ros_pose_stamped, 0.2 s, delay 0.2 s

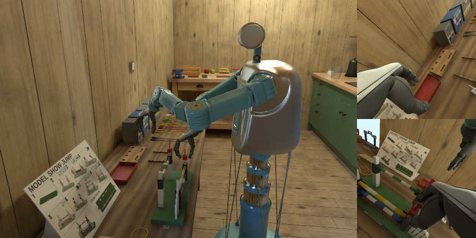R 382 177 156, -2 31 -95, 100 6 0, 32, tips 15 23 124, 21 70 125, 4 70 126. L 581 120 260, 0 1 -100, -94 34 1, 56, tips 15 -12 124, 21 -82 125, 4 -83 125. Base. Camera 242 1380 725, 13 -94 -30, -99 -14 -1
right_pose: {position: {x: 0.3825, y: 0.1767, z: 0.1558}, orientation: {x: -0.676, y: -0.720, z: -0.108, w: 0.115}}
right_gripper: {position: 0.0320}
right_thumb: {thumb_x: 0.0147, thumb_y: 0.0231, thumb_z: 0.1245}
right_index: {index_x: 0.0206, index_y: 0.0698, index_z: 0.1254}
right_middle: {middle_x: 0.0036, middle_y: 0.0703, middle_z: 0.1255}
left_pose: {position: {x: 0.5811, y: 0.1198, z: 0.2603}, orientation: {x: -0.575, y: 0.818, z: 0.003, w: 0.000}}
left_gripper: {position: 0.0556}
left_thumb: {thumb_x: 0.0146, thumb_y: -0.0119, thumb_z: 0.1243}
left_index: {index_x: 0.0208, index_y: -0.0823, index_z: 0.1254}
left_middle: {middle_x: 0.0042, middle_y: -0.0826, middle_z: 0.1253}
base: {forward: 0.0000, left: 0.0000, turn_left: 0.000}

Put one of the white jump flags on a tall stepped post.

right_pose: {position: {x: 0.3824, y: 0.1768, z: 0.1647}, orientation: {x: -0.676, y: -0.720, z: -0.108, w: 0.115}}
right_gripper: {position: 0.0331}
right_thumb: {thumb_x: 0.0148, thumb_y: 0.0221, thumb_z: 0.1244}
right_index: {index_x: 0.0206, index_y: 0.0705, index_z: 0.1254}
right_middle: {middle_x: 0.0036, middle_y: 0.0712, middle_z: 0.1255}
left_pose: {position: {x: 0.5811, y: 0.1198, z: 0.2603}, orientation: {x: -0.576, y: 0.817, z: 0.004, w: -0.001}}
left_gripper: {position: 0.0557}
left_thumb: {thumb_x: 0.0147, thumb_y: -0.0118, thumb_z: 0.1243}
left_index: {index_x: 0.0207, index_y: -0.0821, index_z: 0.1254}
left_middle: {middle_x: 0.0043, middle_y: -0.0822, middle_z: 0.1253}
